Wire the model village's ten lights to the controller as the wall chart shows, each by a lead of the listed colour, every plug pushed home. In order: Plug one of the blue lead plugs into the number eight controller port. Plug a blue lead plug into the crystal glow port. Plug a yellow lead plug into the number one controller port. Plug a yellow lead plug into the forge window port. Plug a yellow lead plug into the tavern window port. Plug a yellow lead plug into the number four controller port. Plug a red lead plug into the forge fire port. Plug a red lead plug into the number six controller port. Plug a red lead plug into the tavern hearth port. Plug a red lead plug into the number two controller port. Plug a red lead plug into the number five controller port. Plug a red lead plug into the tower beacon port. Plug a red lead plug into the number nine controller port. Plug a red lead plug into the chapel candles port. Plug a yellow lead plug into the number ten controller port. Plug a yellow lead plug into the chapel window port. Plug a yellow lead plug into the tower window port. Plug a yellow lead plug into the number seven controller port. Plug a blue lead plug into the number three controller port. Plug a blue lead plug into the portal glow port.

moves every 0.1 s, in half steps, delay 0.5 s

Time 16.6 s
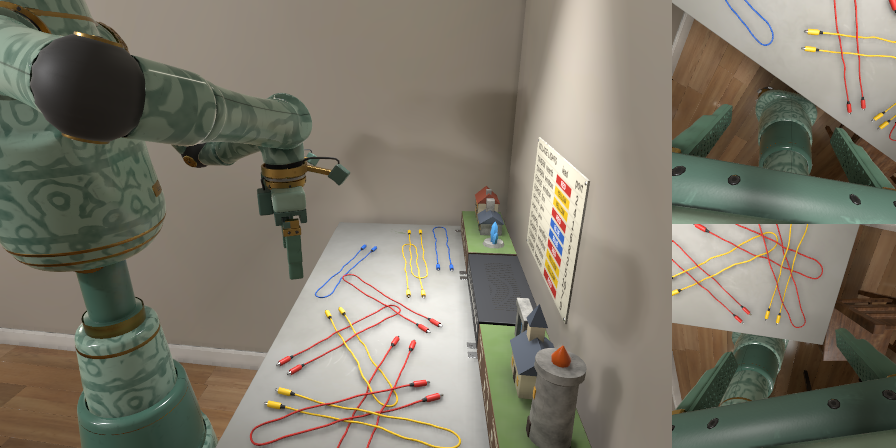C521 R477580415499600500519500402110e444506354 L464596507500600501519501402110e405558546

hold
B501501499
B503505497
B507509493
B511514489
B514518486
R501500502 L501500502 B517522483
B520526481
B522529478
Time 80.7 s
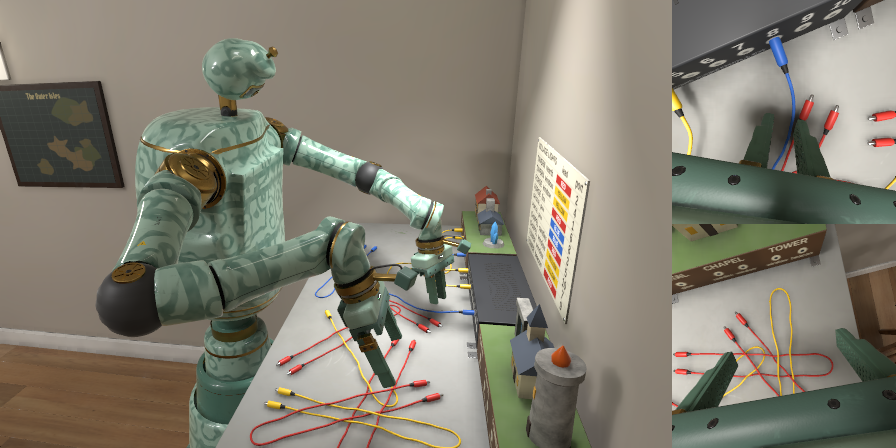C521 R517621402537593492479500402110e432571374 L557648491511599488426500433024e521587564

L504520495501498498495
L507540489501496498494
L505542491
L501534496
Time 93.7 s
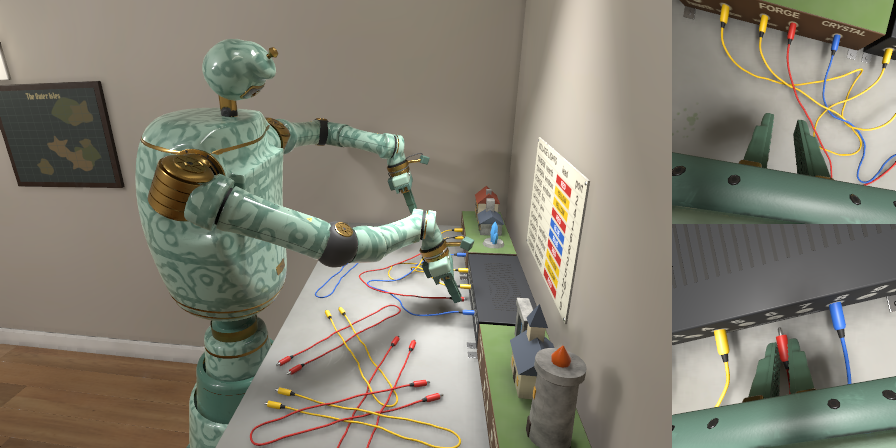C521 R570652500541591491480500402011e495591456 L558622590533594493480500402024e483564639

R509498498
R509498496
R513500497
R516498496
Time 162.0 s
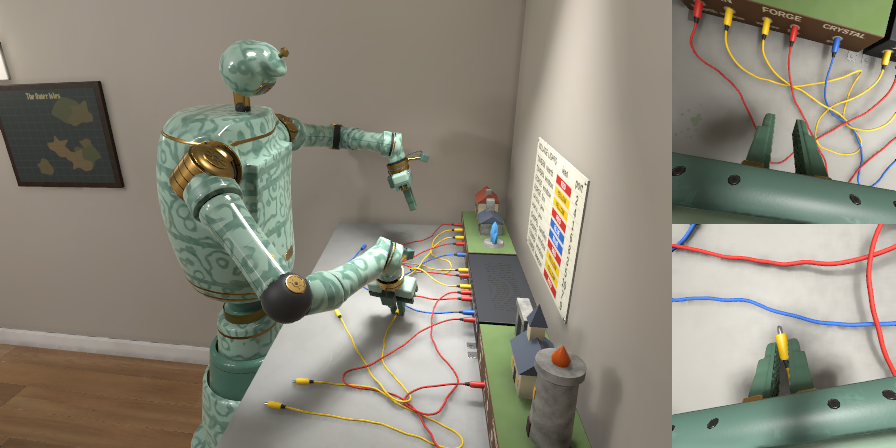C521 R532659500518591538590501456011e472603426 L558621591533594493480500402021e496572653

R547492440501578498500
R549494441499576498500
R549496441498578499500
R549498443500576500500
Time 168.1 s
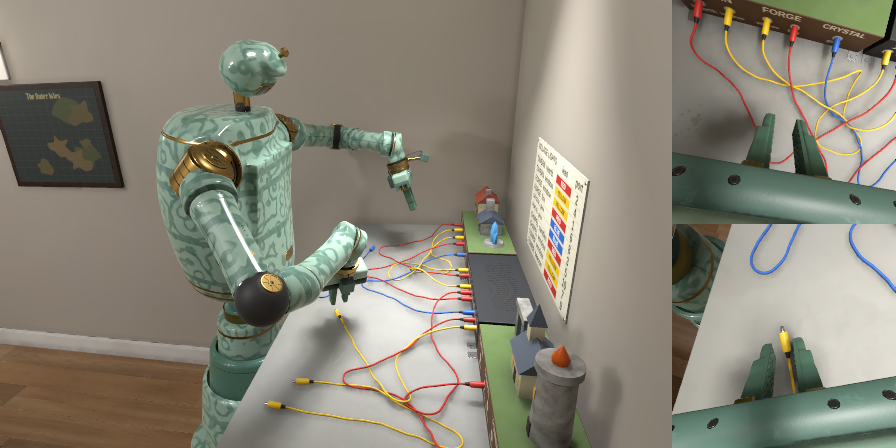C521 R493649498487591540595500533021e464596414 L558621591533594493480500402021e496572653

R498526501
R500520500
R500510500
hold
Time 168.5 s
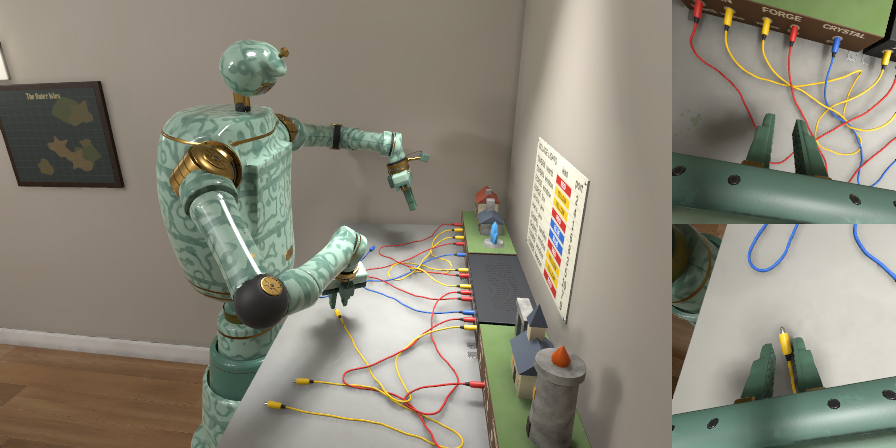C521 R493653499486591540595500532021e463598415 L558621591533594493480500402021e496572653

R500500500500500500479
hold
hold
R498502499
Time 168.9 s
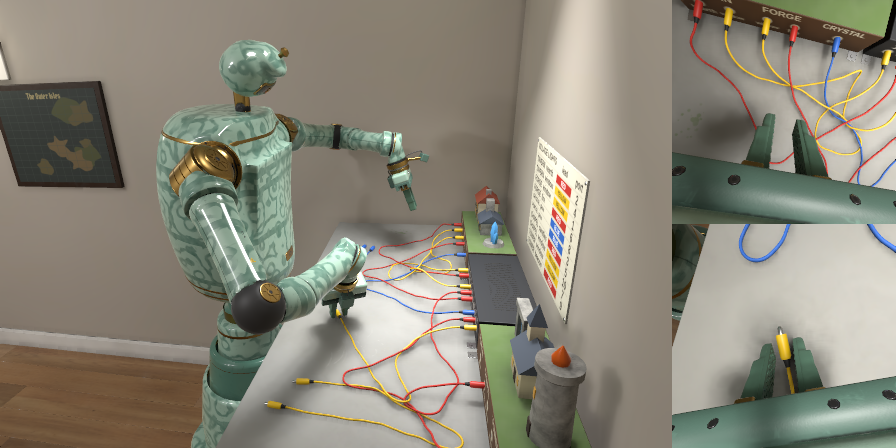C521 R493659499487591540595500532021e461601416 L558621591533594493480500402021e496572653

hold
hold
R498466499
R503432490500506500500
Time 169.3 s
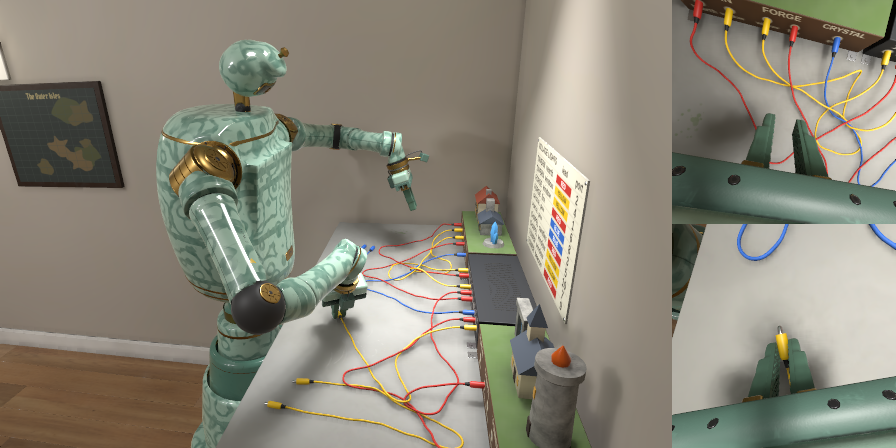C521 R493659499487591540595500532011e461601416 L558621591533594493480500402021e496572653

R524430459500528500500
R544448423500552500500
R558470402502568501500
R563488393502574501500
R563496391500574500500
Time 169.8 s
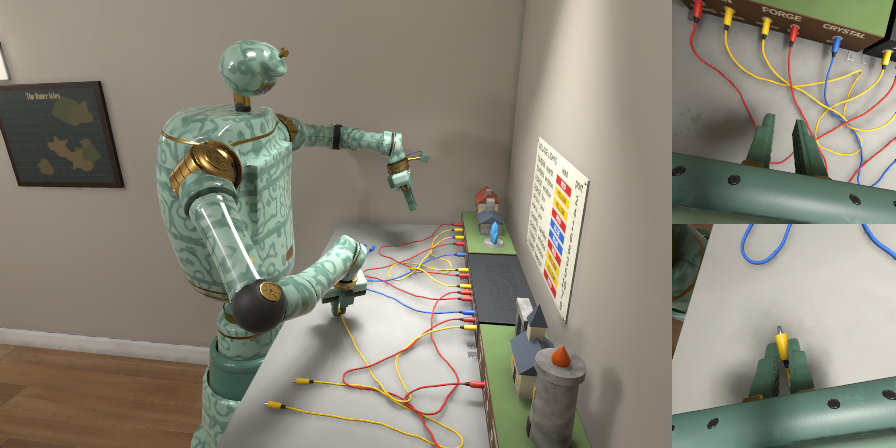C521 R493655499487591540595500531011e462600416 L558621591533594493480500402021e496572653

R564498389498576499500
R561498390499576498500
R563496391501574498500
R563496391501574498500
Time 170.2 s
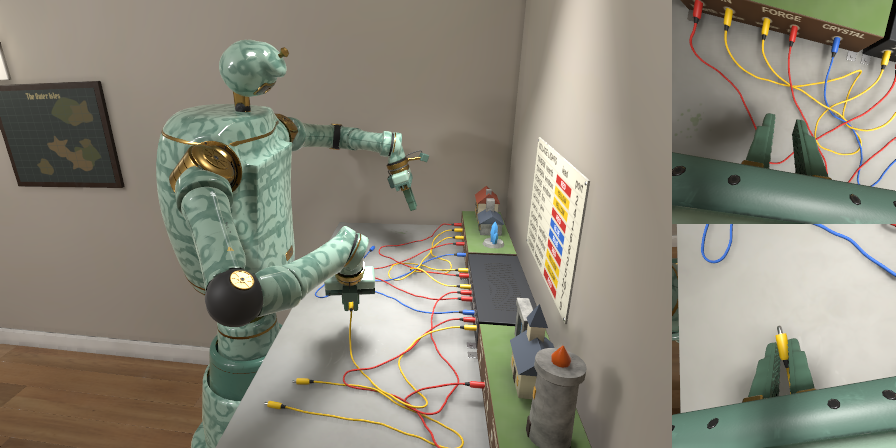C521 R503646482503590543600500492011e455590406 L558621591533594493480500402021e496572653

R561496392498574499500
R563496391498576499500
R563496391498576499500
R563496391499574498500
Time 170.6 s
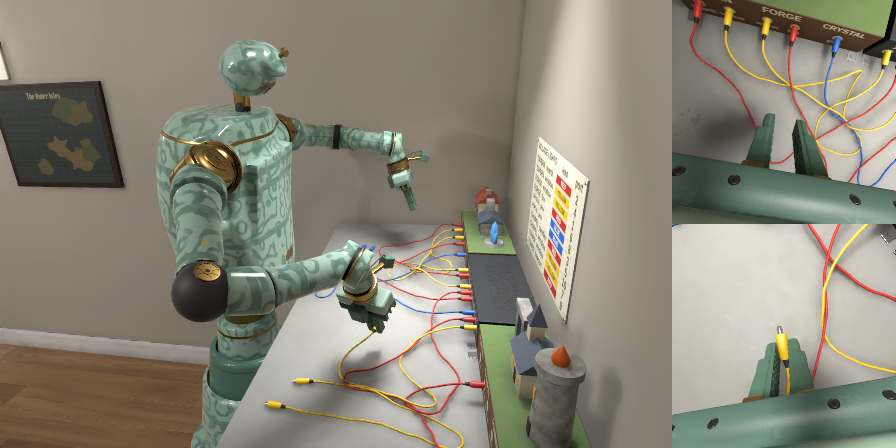C521 R517645458525591534579500439011e445583400 L558621591533594493480500402021e496572653

R564498395499572498500
R562514411500562500500
R560526431498546499500
R553536458498524499500
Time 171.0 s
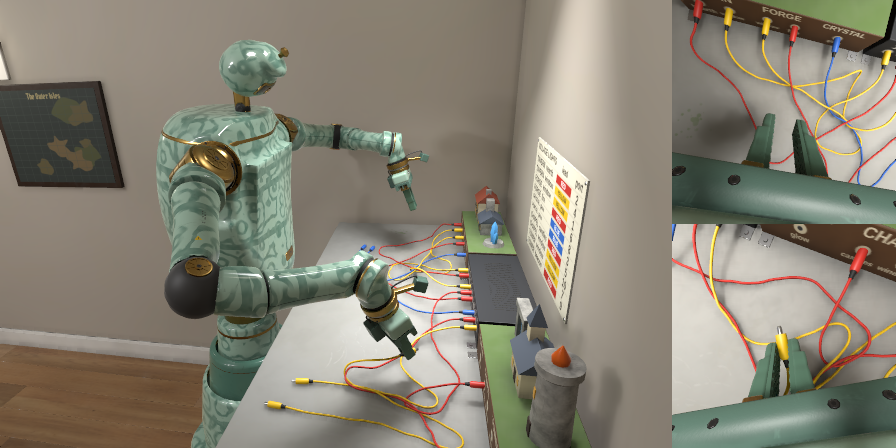C521 R531645435539591515535501406011e443581398 L558621591533594493480500402021e496572653

R540536484498508499500
R519524497
hold
R499502502
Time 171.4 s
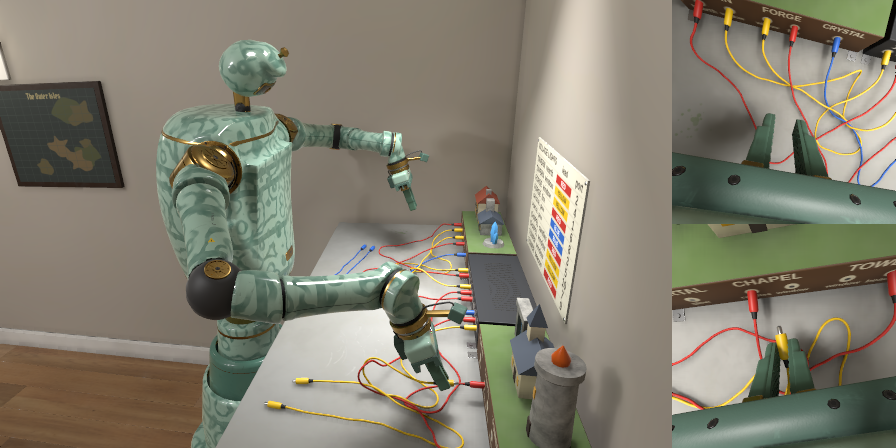C521 R544647414542591495487501401011e450584401 L558621591533594493480500402021e496572653

hold
hold
hold
R499498502
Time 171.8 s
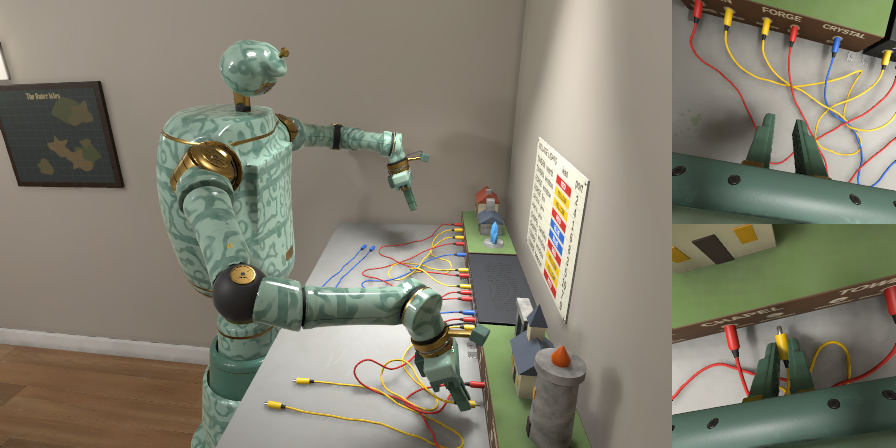C521 R551653409541591491479500402011e458588406 L558621591533594493480500402021e496572653

hold
R502498501
R508496500
R510494501
R508496500
R507498498
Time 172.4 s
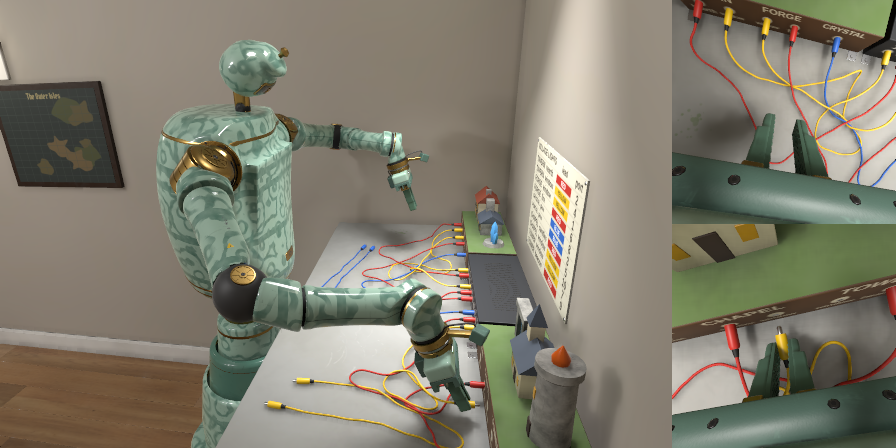C521 R551653410541591491480500402011e458588406 L558621591533594493480500402021e496572653

R507500498
R509500498
R509498498
R511496499
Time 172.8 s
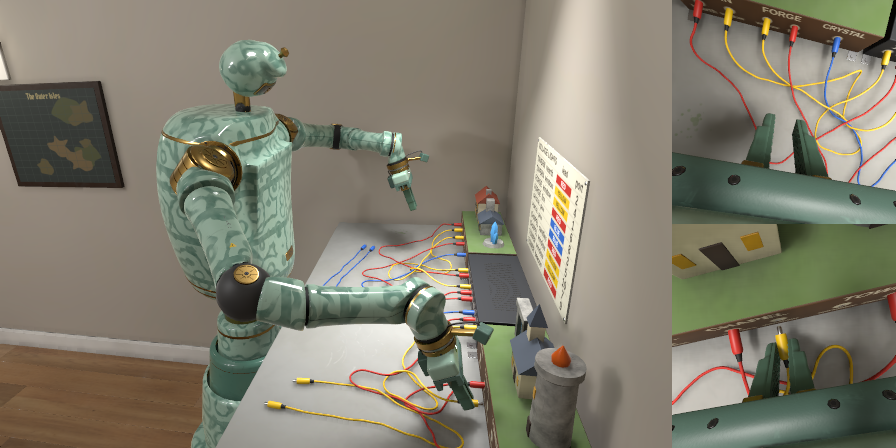C521 R553652410541591491480500402011e459588407 L558621591533594493480500402021e496572653

R515498498
R518498497
R519498497
R522498496
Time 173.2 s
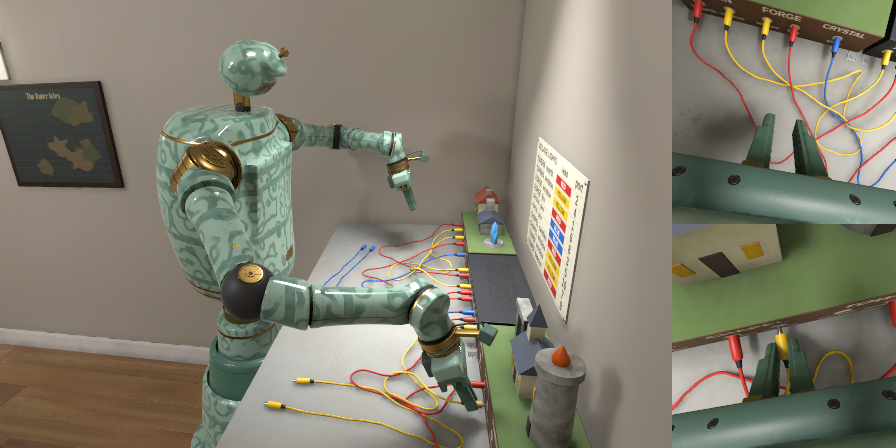C521 R554653409541591491480500402011e461589408 L558621591533594493480500402021e496572653

hold
R511496499
R502496501
R498496501
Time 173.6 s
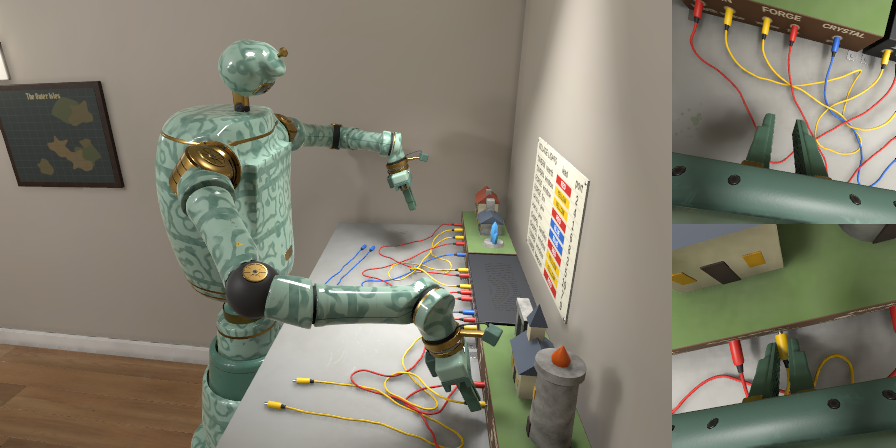C521 R556653409540591492480500402011e463589409 L558620591534594493480500402021e496572653

R498496501
hold
hold
R499496502501500498510
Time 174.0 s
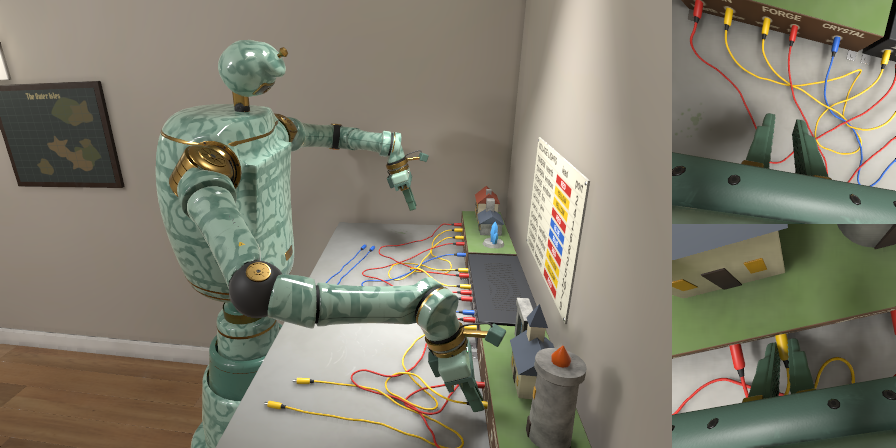C521 R557653409540591491480500402011e464589410 L558621591534594493480500402021e496572653

hold
hold
hold
R496496501
R485470502500496500500
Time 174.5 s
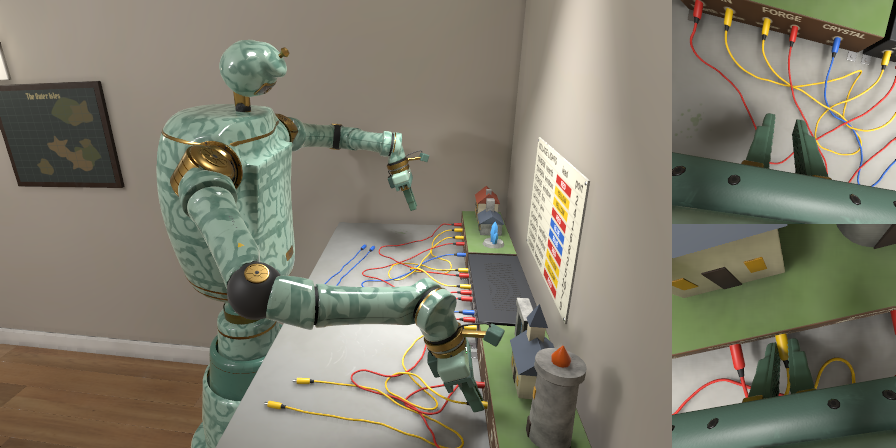C521 R557653409541591491480500402011e463589409 L558621591533594493480500402021e496572653

R470446504500486500500
R446452508500462500500
R425476510500436500500
R417494508500424500500
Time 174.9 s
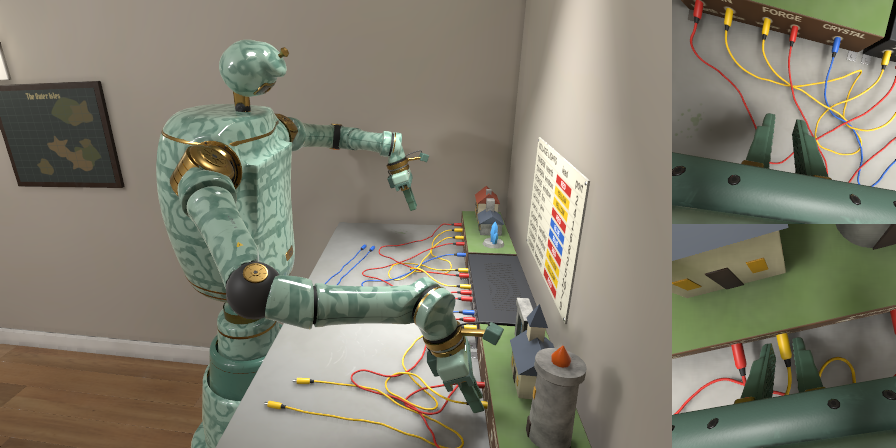C521 R556652409541591491480500402021e462589409 L558621591533594493480500402021e496572653

R419502509499422502500
R421504509499422502500
R420504511502422501500
R418506511502422501500
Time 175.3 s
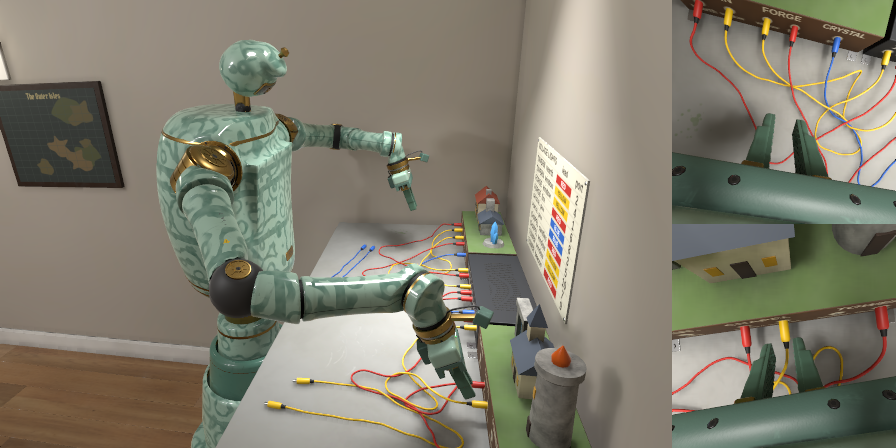C521 R550644410542590497493500400021e455585403 L558621591533594493480500402021e496572653

R419506509500420500500
R418506511499420502500
R420504511501420502500
R420504511501422502500
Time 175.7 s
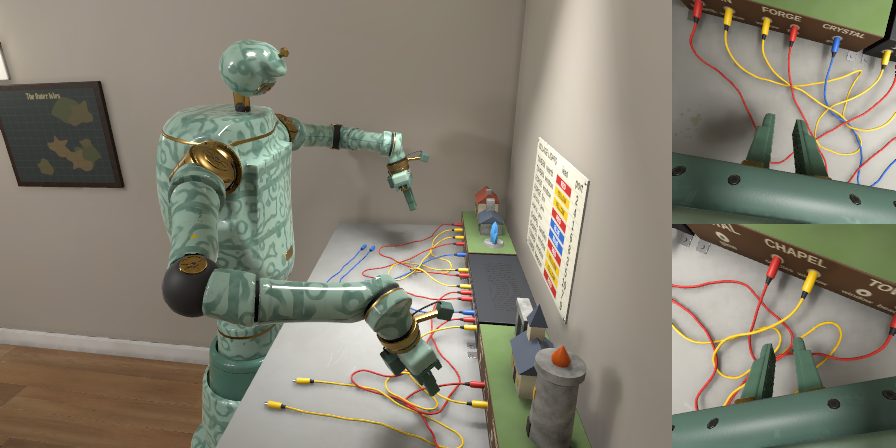C521 R533644412537591519547499412021e441579398 L558621591533594493480500402021e496572653

R419506509499422502500
R419506509499422502500
R418506511501420502500
R418506511501420502500
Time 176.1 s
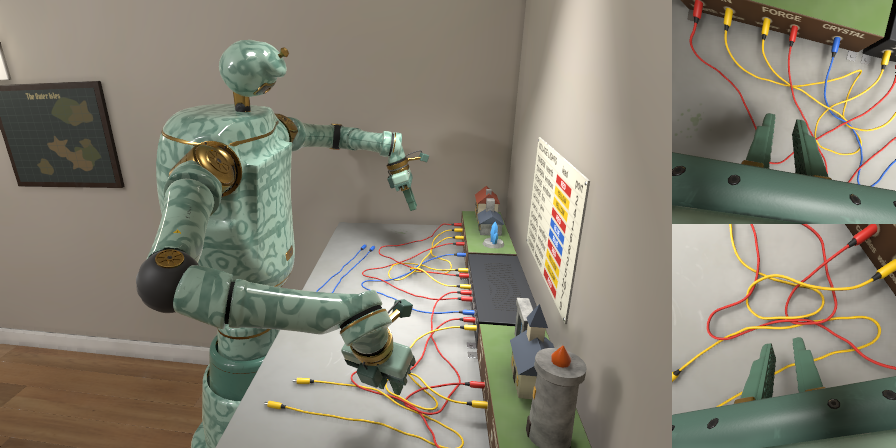C521 R515645414521591536588499452021e434576396 L558621591533594493480500402021e496572653

R419506509499422502500
R419506509500422500500
R418506511499422502500
R421506509499424502500
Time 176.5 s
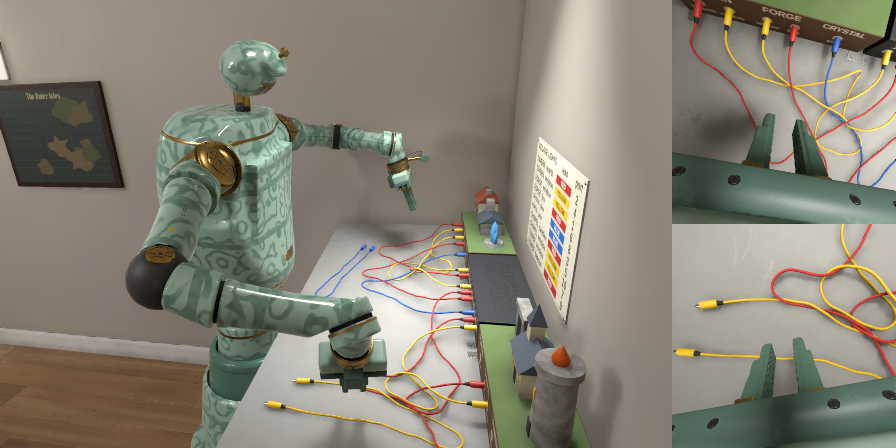C521 R499646416497591542600500508021e431574395 L558621591533594493480500402021e496572653

R425504509499428502500
R440504506499442502500
R457502505499458502500
R477500502502478501500
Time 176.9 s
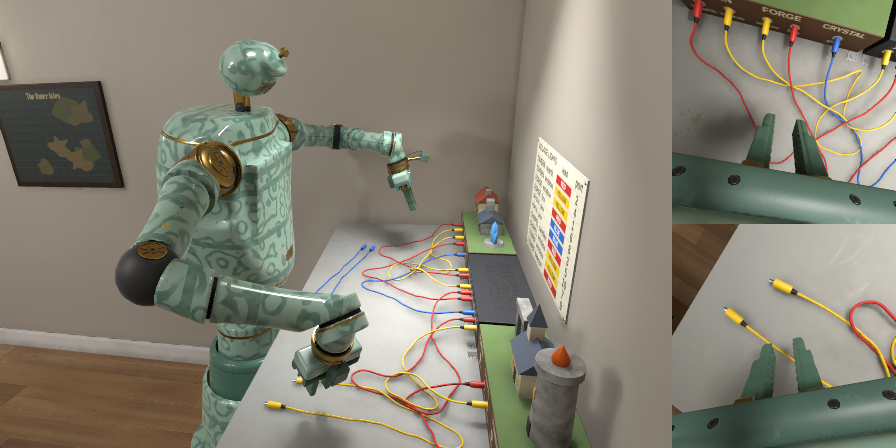C521 R482648418475591533579500561021e428572395 L558621591533594493480500402021e496572653

R492500500
hold
R500500500499500502500
hold
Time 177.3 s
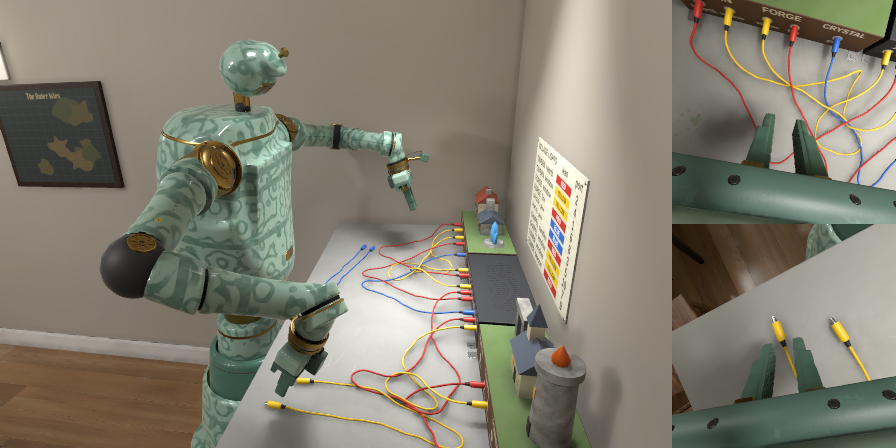C521 R466649420461591516539500592021e424569394 L558621591533594493480500402021e496572653

hold
R498520501
R493540502500498500500
R493542504
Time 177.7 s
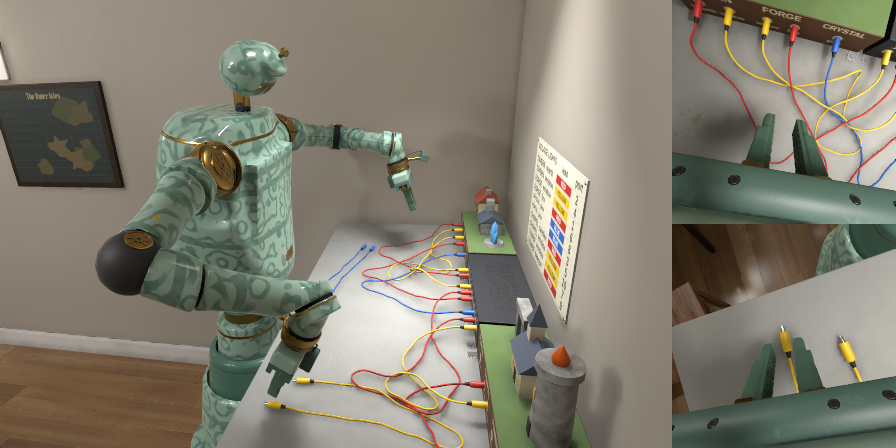C521 R463649421460591513530499596021e423568394 L558621591533594493480500402021e496572653

R498534501
R498528501
R500520500
R500510500
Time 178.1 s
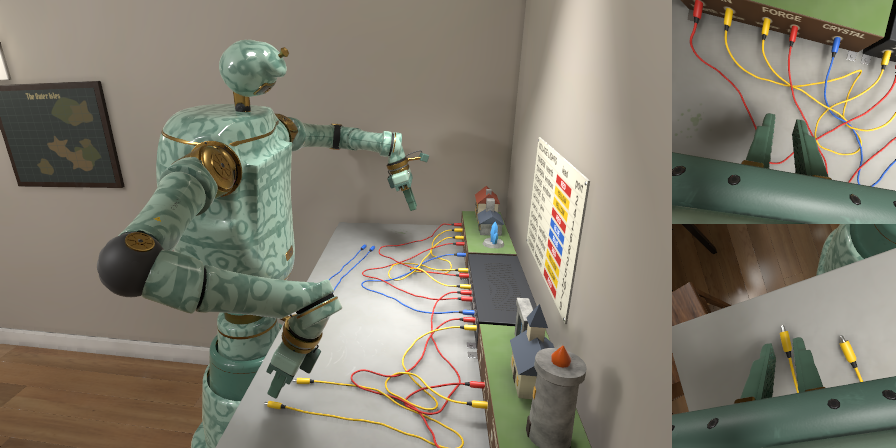C521 R463651421459590513530500596021e423569394 L558621591533594493480500402021e496572653

hold
hold
R500500500498500499479
hold
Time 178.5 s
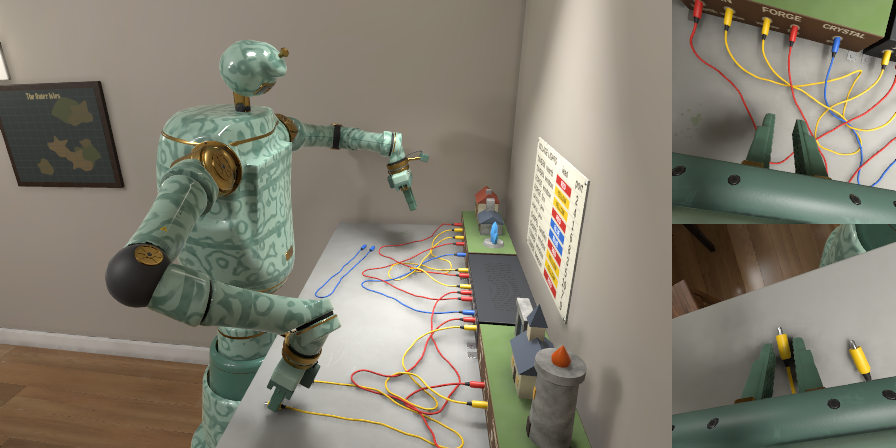C521 R462659421459590512529500596021e425573395 L558621591533594493480500402021e496572653

hold
hold
hold
hold
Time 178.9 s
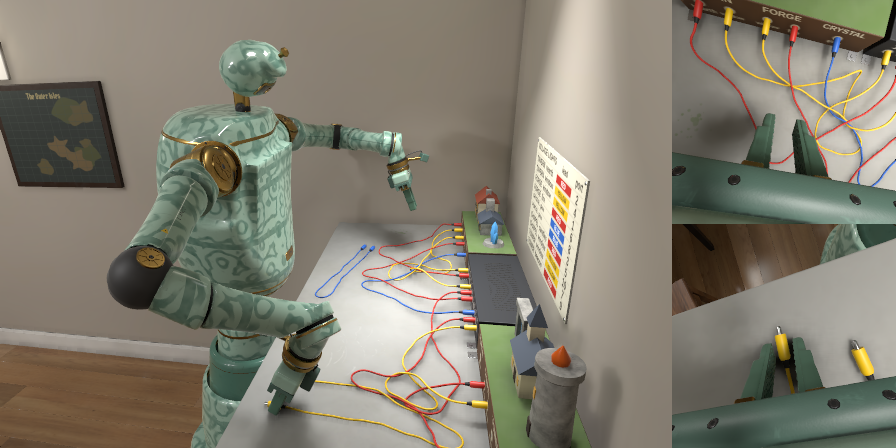C521 R462660421459590512529500596021e425574395 L558621591533594493480500402021e496572653

R500468500
R505436497501506498500
R527430491502532499500
R550448483502560501500
R566470477502574501500
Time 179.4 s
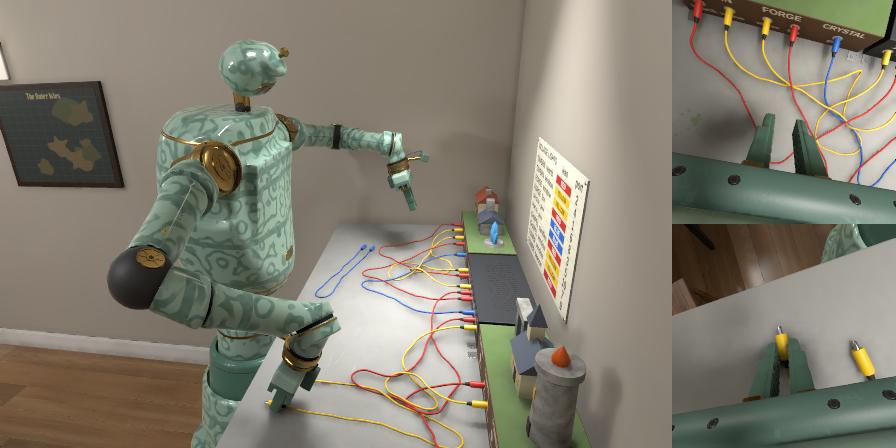C521 R463660421459590512529500596011e425574395 L558621591533594493480500402021e496572653

R568488477500576500500
R568496479500576500500
R568496477501576498500e515502500
R568498477501576498500
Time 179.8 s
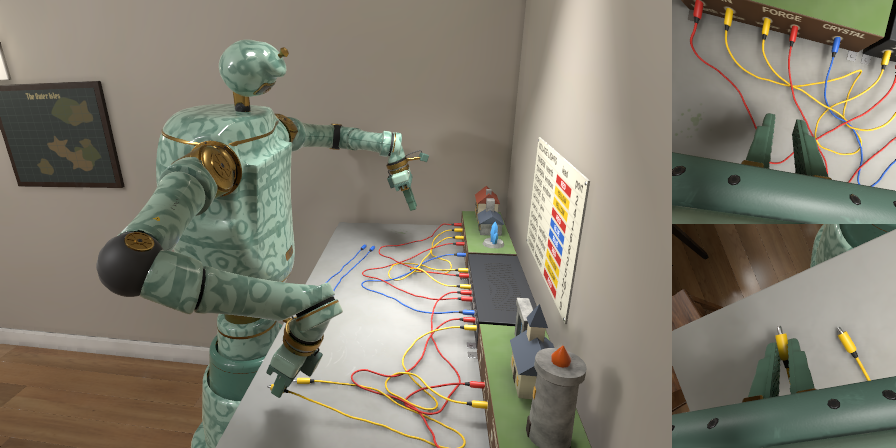C521 R467648420462591518543500590011e423568394 L558621591534594493480500402021e496572653

R568498477499576498500
R566498477498576499500
R566496477499578498500
R568498477501578498500
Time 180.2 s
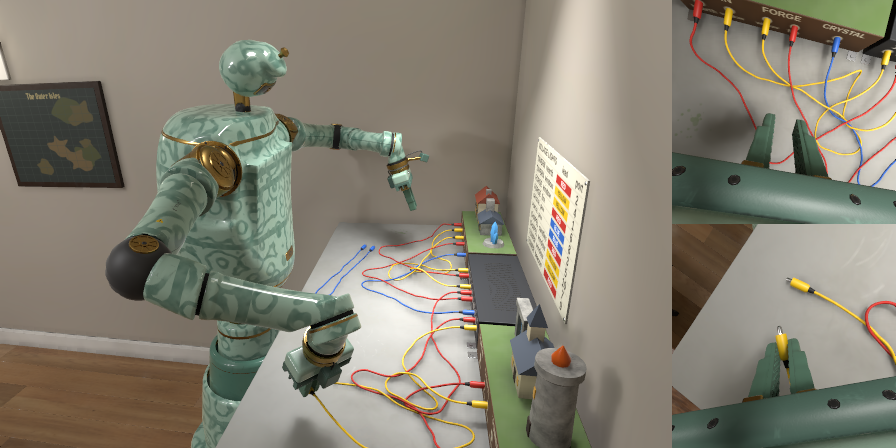C521 R481646415477590536585500552011e426570394 L558621591533594493480500402021e496572653

R569498475501578498500
R569498475498578499500
R568498477498576499500
R568498479499576498500
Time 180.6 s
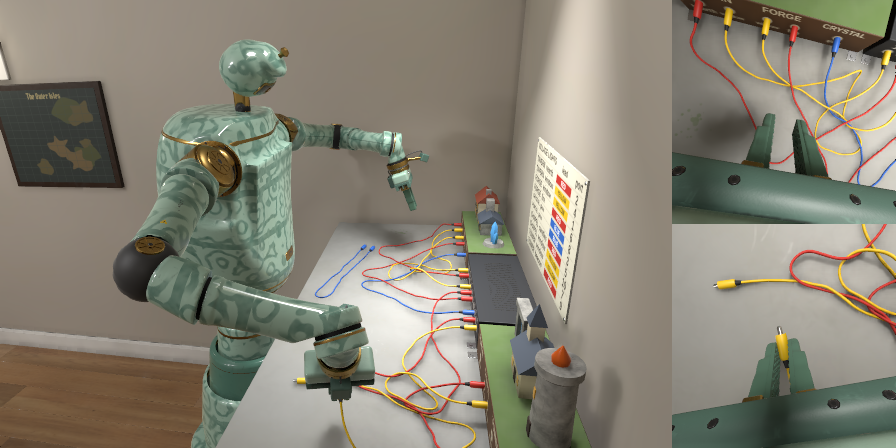C521 R496646410500591543600501498011e428570394 L558621591533594493480500402021e496572653

R568498479499578498500
R566496477499576498500
R568496477498576499500
R568498477498576499500
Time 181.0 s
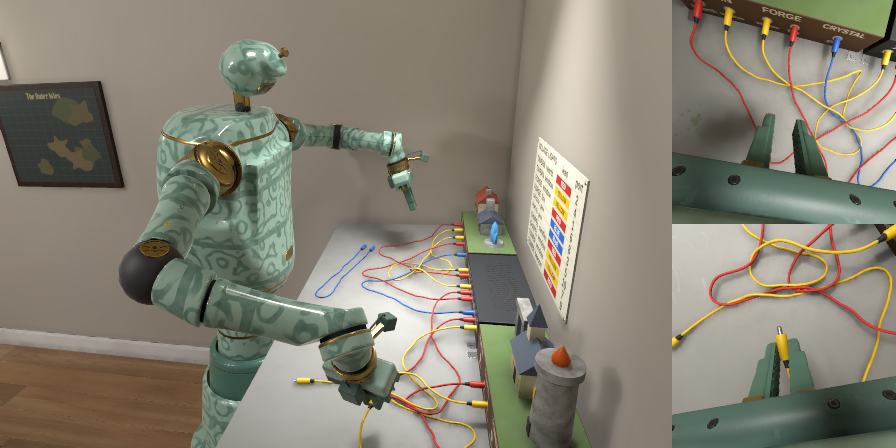C521 R511645405523591535582501443011e430572395 L558621591533594493480500402021e496572653

R570502480499576498500
R570514480499564498500
R567526481498550499500
R554536486498528499500
